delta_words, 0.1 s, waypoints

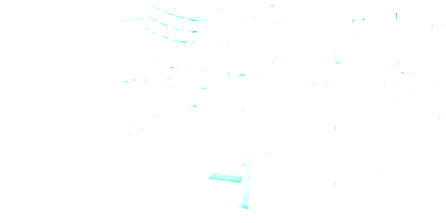R 317 223 1094, 0 100 0, 79 0 62, 128. L 57 276 789, 0 100 0, 37 0 93, 20. Base. Camera 403, 0 36 93, 100 -1 0

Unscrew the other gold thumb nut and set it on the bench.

R right 1 down 1 L right 1 near 1 ccw 42 tipright 1 close 8 B500500500
